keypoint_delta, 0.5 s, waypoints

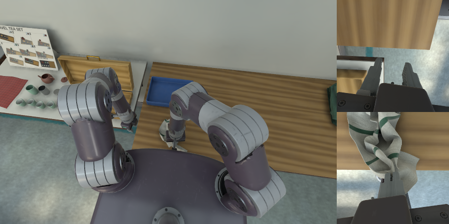R 37 888 281, 0 100 0, 100 0 6, 3. L -214 907 379, 1 100 1, -27 1 -96, 40. Base. Head 8 62. Camera 1023, 0 88 47, 100 0 0

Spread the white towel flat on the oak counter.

R530500497506500507495500494 L510502496499501501502500500 B500500500
